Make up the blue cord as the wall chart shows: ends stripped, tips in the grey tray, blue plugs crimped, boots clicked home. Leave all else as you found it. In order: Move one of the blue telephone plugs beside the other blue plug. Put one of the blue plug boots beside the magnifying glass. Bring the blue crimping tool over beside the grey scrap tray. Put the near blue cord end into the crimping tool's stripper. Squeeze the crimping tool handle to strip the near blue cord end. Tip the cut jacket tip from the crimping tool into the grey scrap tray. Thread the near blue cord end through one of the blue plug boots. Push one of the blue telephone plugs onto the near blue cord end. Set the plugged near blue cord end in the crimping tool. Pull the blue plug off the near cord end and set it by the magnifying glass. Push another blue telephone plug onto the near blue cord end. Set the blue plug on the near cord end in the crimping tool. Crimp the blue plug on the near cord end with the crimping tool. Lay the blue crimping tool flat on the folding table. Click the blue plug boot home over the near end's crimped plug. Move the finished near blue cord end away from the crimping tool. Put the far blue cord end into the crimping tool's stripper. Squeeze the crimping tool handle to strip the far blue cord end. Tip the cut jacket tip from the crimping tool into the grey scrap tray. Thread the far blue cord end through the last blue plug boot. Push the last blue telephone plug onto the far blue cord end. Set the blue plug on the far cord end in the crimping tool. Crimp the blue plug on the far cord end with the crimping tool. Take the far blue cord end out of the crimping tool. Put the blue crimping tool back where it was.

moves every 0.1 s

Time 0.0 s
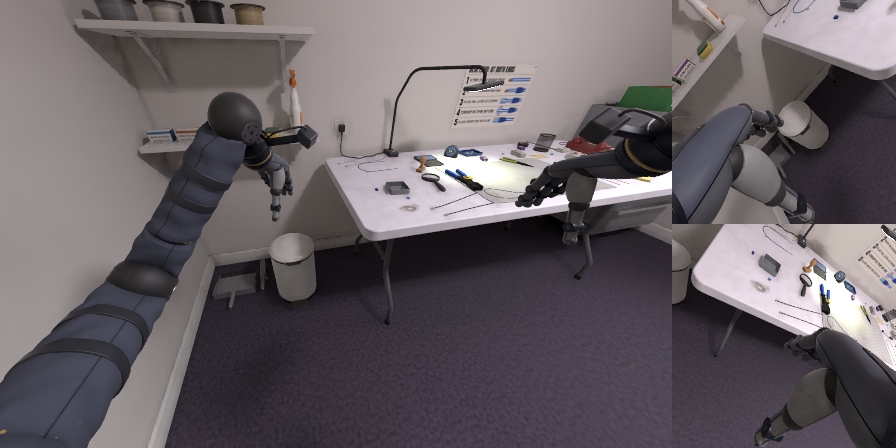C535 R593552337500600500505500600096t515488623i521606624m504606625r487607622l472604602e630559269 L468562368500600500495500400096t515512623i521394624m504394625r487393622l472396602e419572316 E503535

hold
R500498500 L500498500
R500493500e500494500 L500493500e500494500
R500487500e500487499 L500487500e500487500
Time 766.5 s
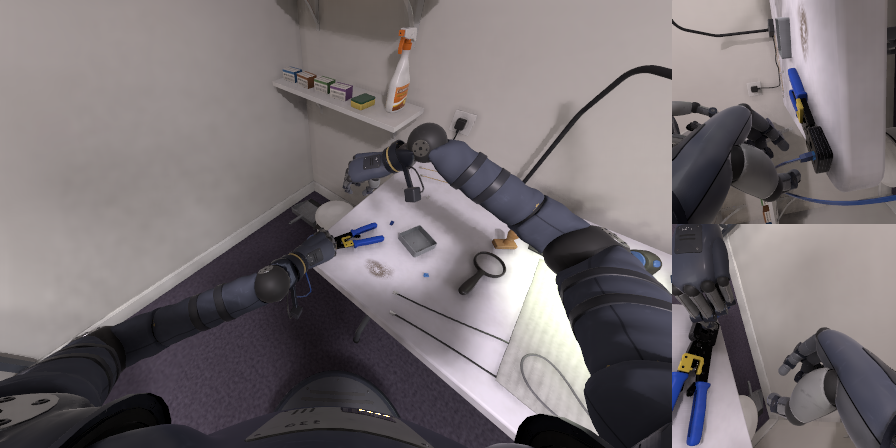C550 R514600370494593536401491507013t515527624i516566625m506544574r490540566l479539560e599575303 L489630349490553584403515479014t515474624i515433625m506457574r490460566l479461560e396610273 E502550

Li500504500
Lt500495500i500504500
Lt500496500i500504500
Lt500496500i500504500
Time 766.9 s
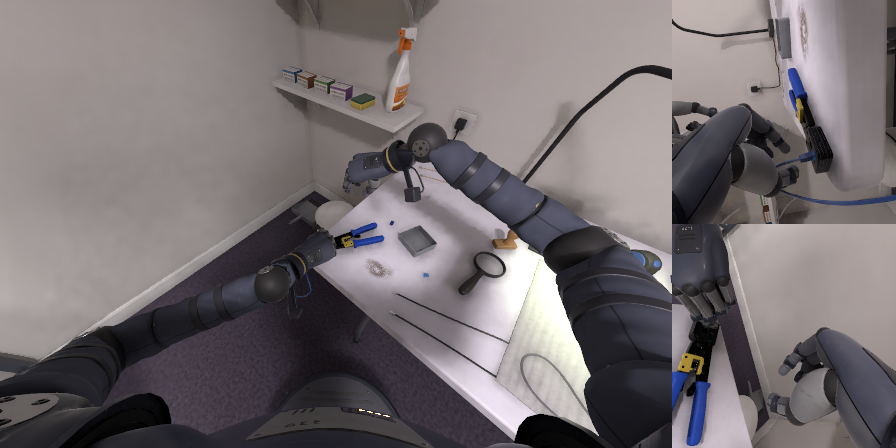C550 R514600370494593536401491507013t515527624i516566625m506544574r490540566l479539560e599575303 L489630349490553584403515479006t515468624i515437625m506457574r490460566l479461560e396610273 E502550

Lt500496500i500505500
Lt500496500i500505500
Lt500496500i501505500
Lt500495500i501505500
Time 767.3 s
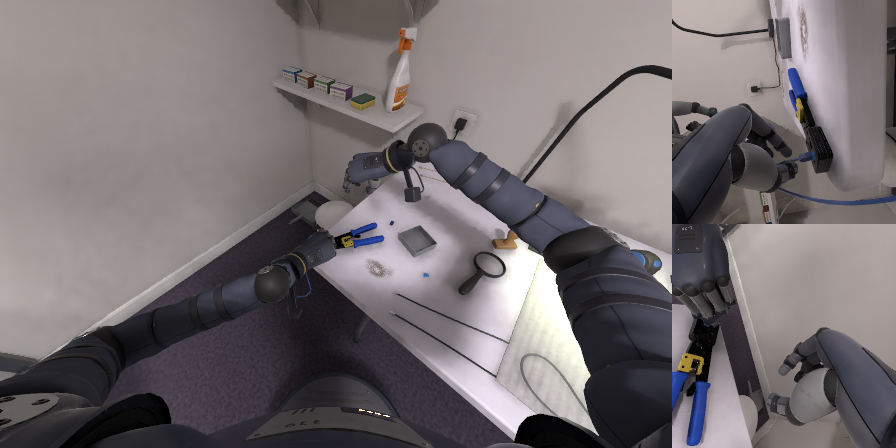C550 R514600370494593536401491507013t515527624i516566625m506544574r490540566l479539560e599575303 L489630349490553584403515479000t515463624i516443626m506457574r490460566l479461560e396610273 E502550

Lt500495500i501505500
Lt500495500i500505500
Lt501494497i501507497l500500499
Lt501487494i502514494m500500497r500500497l500500497
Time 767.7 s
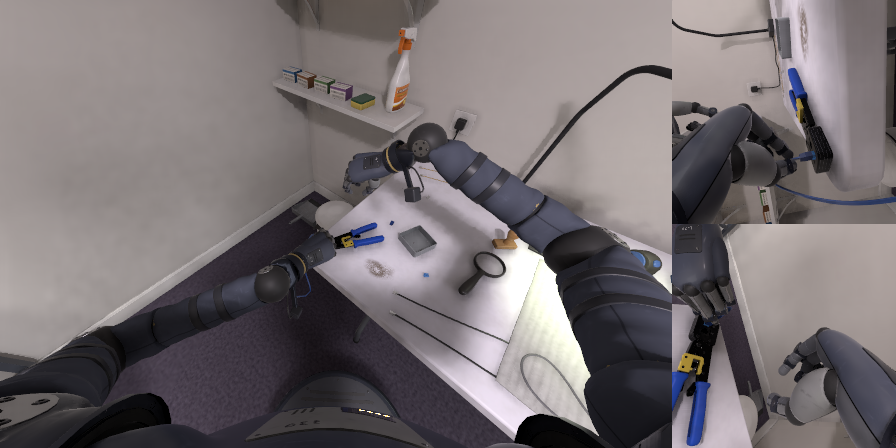C550 R514600370494593536401491507013t515527624i516566625m506544574r490540566l479539560e599575303 L489630349490553584403515479000t515460625i516447626m506457574r490460566l479461559e396610273 E502550

Lt503481491i504519491l501500497
Lt502480492m500500497r500500497
Lm500500497r500500497l501499498
Lm500500497l501499498
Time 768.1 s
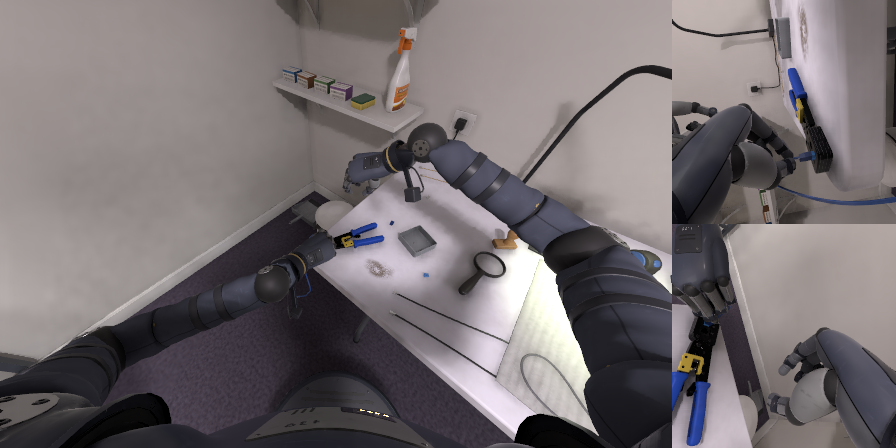C550 R514600370494593536401491507013t515527624i516566625m506544574r490540566l479539560e599575303 L488630349490553584403515479000t515459624i516447625m506456570r490460562l479461556e396610273 E502550

L500499500m500500497r500500497l500500498
L500498500m500500497r500500497l500500498
L500496500
L499495500m500500497r500499498l500499498
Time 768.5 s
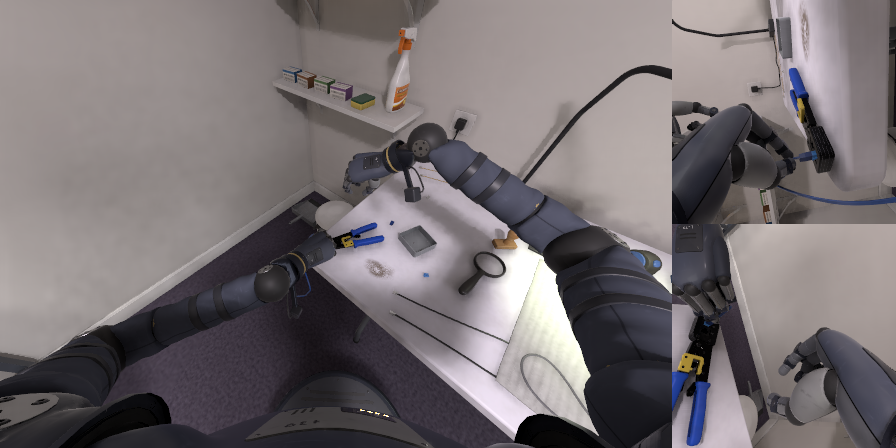C550 R514600370494593536401491507013t515527624i516566625m506544574r490540566l479539560e599575303 L489630349490553584403515479000t515459624i516447625m506456566r490460559l479460553e396610274 E502550

L499495500
L500495500
L500494500m500499498r499499499l500499499
L500492499
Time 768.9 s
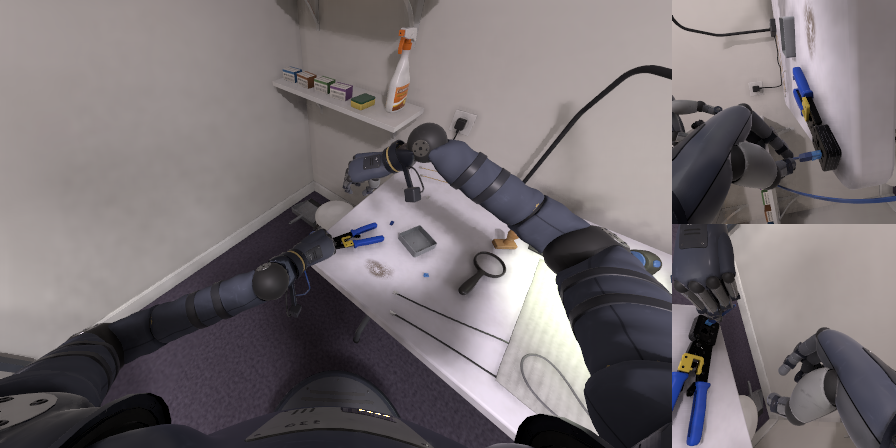C550 R514600370494593536401491507013t515527624i516566625m506544574r490540566l479539560e599575303 L488627349490553584403515480000t515459624i516447625m506456564r490459557l478459552e396609275 E502550

L500491499e498495506
L499494499r500499499
hold
L500500500
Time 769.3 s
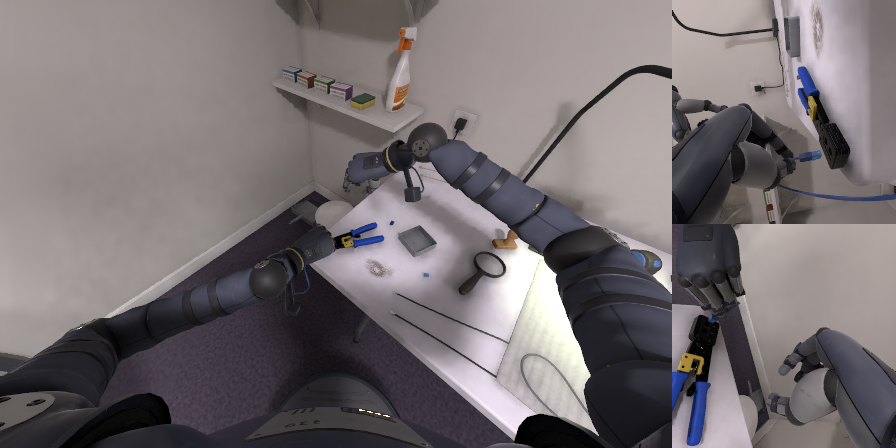C550 R514600370494593536401491507013t515527624i516566625m506544574r490540566l479539560e599575303 L488625349490553584403515479000t515459624i516447625m506455563r490458556l478458551e395607276 E502550

hold
hold
hold
hold
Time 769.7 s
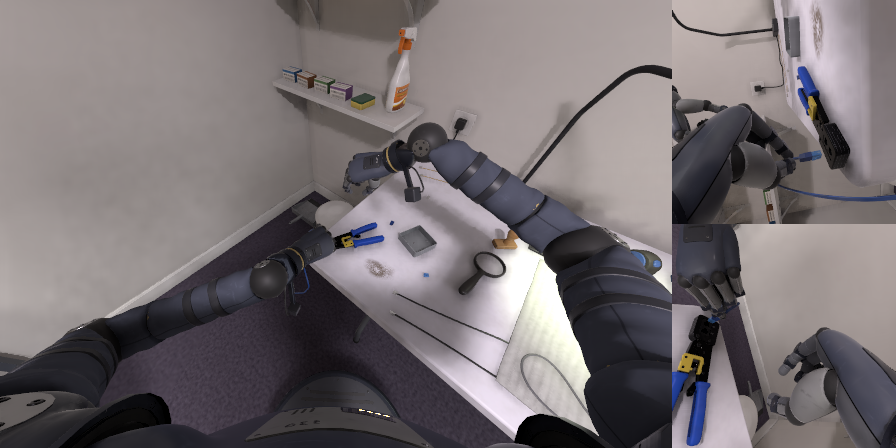C550 R514600370494593536401491507013t515527624i516566625m506544574r490540566l479539560e599575303 L488625349490553584403515479000t515459624i516447625m506455563r490458556l478458551e395607276 E502550

hold
hold
hold
hold
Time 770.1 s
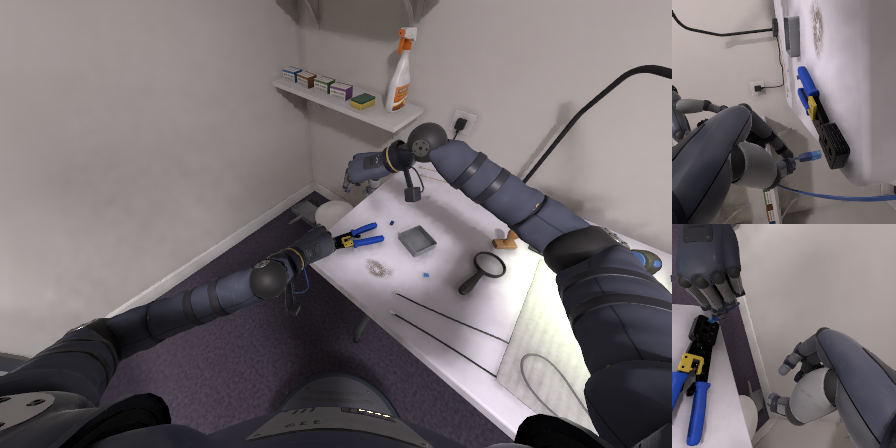C550 R514600370494593536401491507013t515527624i516566625m506544574r490540566l479539560e599575303 L488625349490553584403515479000t515459624i516447625m506455563r490458556l478458551e395607276 E502550

hold
hold
hold
hold
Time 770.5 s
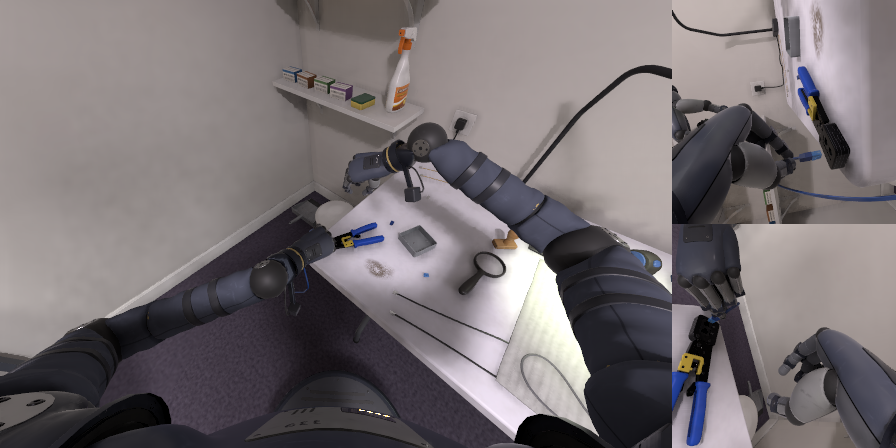C550 R514600370494593536401491507013t515527624i516566625m506544574r490540566l479539560e599575303 L488625349490553584403515479000t515459624i516447625m506455563r490458556l478458551e395607276 E502550

R505500500495505502500t500502500i500499500 L500494501495495496500
R510499500491511504500t500508499i500494499m500500498r500500498l500500499 L501489501490490493500
R513499501490513504500t500503500i500499500m500500499r500500499 L502487501488489492500
R513500501489513504500t501508498i501494498m500500498r500500499l500500499 L502488502488489492500
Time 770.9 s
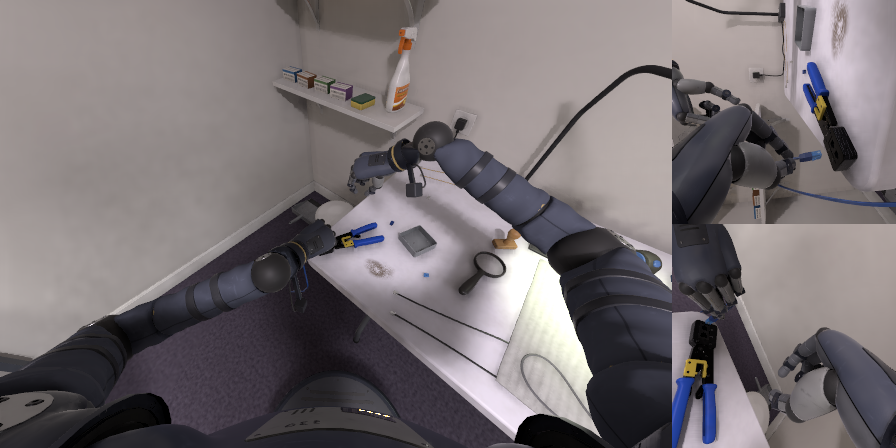C550 R518600369494596527403488520006t515532624i516563625m506544573r490540565l479539559e601575302 L488622349486564576408519467000t515459624i516447625m506455563r490458556l478458551e398609278 E502550

R512500500489513505500t500497501i499502501m500500501r500500501l500500501 L502487502488489491500
R511499500489513505500t500496501 L502488502488489492500
R512499499489512504500 L503488502488489492500
R512500499489512504500i500501500 L504488502488489492500
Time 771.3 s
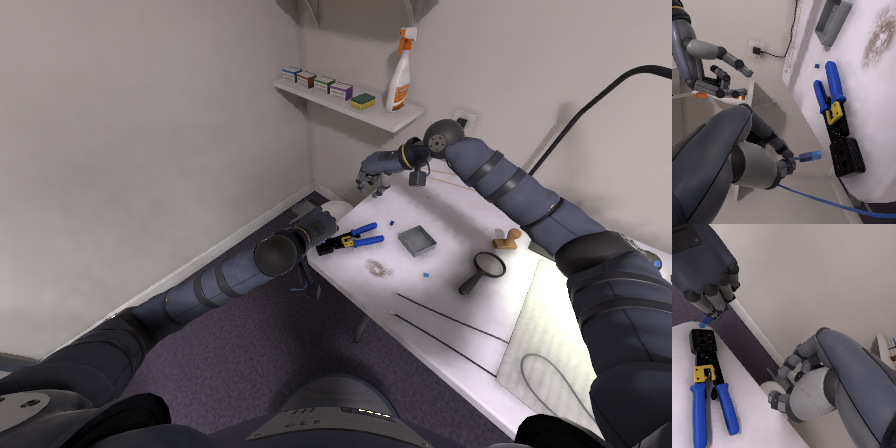C550 R523600369491599512410487541010t515529625i515565626m506543574r490540566l478539560e603575301 L489617349484578560418523448000t515459624i516447625m506455563r490458556l478458551e406611283 E502550

R512501499489513505500 L504489502487489492500
R512500499490513505500 L504489502488489492500
R512500499490513504500 L504489503488489492500
R512500498489513504500 L504489503488489492500
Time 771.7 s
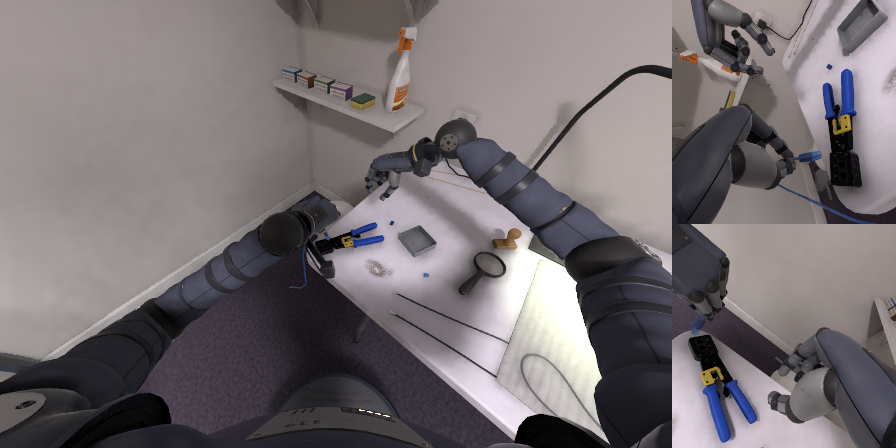C550 R528600368485599498420489560010t515529625i515565625m506544574r490540566l478539560e606575298 L491613350486590542430521431000t514459624i516447625m506455563r490458556l478458551e414612288 E502550

R512500497489513504500 L505490503488489492500
R512501496489512504500 L506491503488489492500
R511501496489512505500 L506491503488488492500
R511500496489513505500 L506491503488489492500
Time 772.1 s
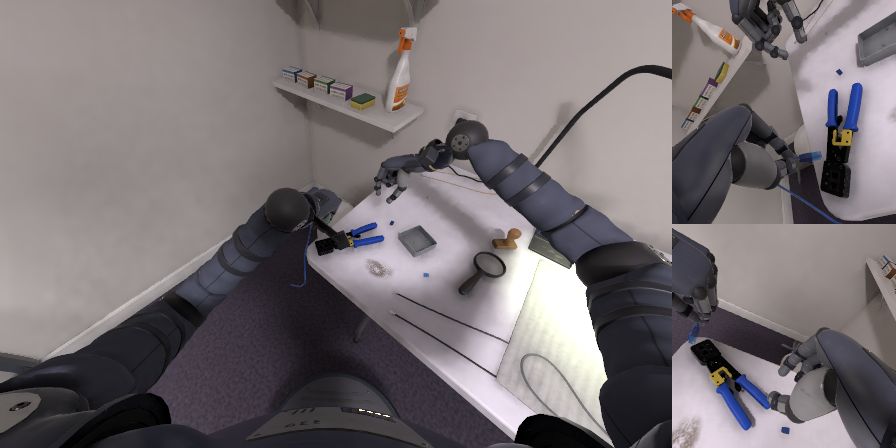C550 R533600366476596485434495575010t515529625i515565625m506544574r490540566l478539560e609575296 L493609350492597523446515417000t514459624i516447625m506455563r490458556l478458551e424612293 E502550

R511500494489513504500 L507492503488489492500
R510501493489512504500e510496492 L507492504489489492500e518496509
R509501492489512504500 L507493503489489491500e512492511
R507500491490513504500 L507494503488489491500e507490512
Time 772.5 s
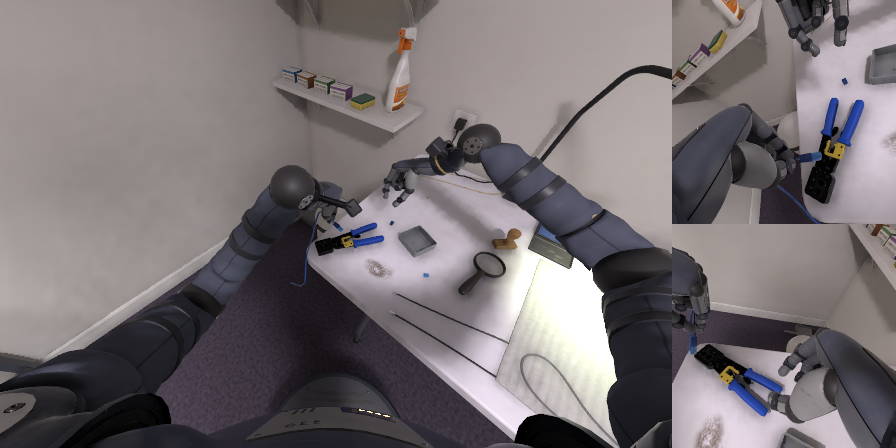C550 R537600363466591475450505586010t515529625i515565625m506544574r490540566l478539560e613574292 L497606351503600504462505408000t514459624i516447625m506455563r490458556l478458551e431610297 E502550

R505501490489513504500 L507494503488489492500e505488513
R503501490489513505500 L507494504488489492500e504488512
R500502490489513505500 L508495504488489492500e503489511
R497501490489512504500 L508496503488489492500e502490510
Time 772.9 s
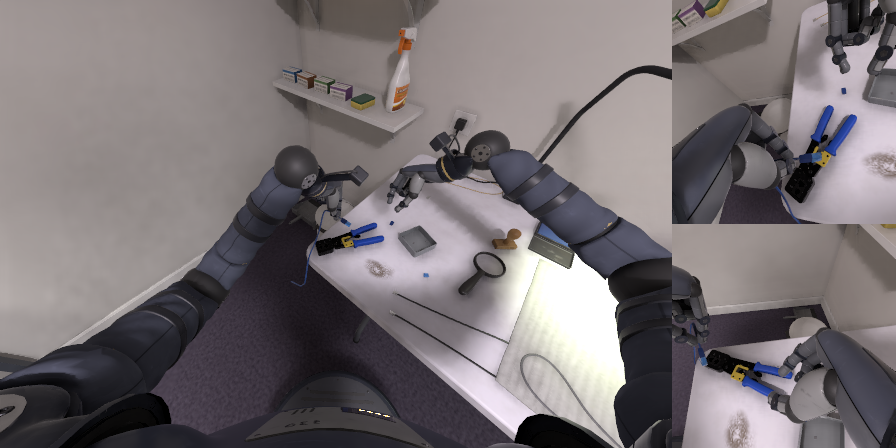C550 R538600358454583469467517593010t515529625i515565625m506544574r490540566l478539560e616574289 L501604352516598488478491403000t514459624i516447625m506455563r490458556l478458551e433605303 E502550

R494501491489512504500 L508496503488489491500e502491508
R492501492490513504500 L508497503488489491500e501492507
R491502494490513504500 L508497503488489492500e500492507
R491501495489512505500 L508498503488489492500e500493506
